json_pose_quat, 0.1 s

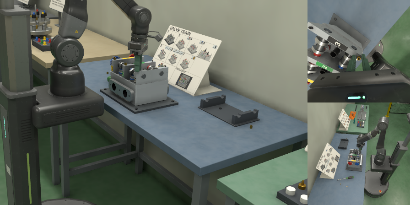R 333 -122 184, -1 0 -100, -78 -63 0, 17. Base. Camera -646 -1530 695, 57 74 -36, 81 -59 5
{"arm": {"position": [0.333, -0.122, 0.184], "rotation": [0.000, -0.903, 0.430, 0.003], "gripper": 0.017}, "base": [0.000, 0.000, 0.000]}

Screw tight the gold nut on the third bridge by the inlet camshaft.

{"arm": {"position": [0.333, -0.122, 0.185], "rotation": [0.000, -0.980, 0.199, 0.003]}}
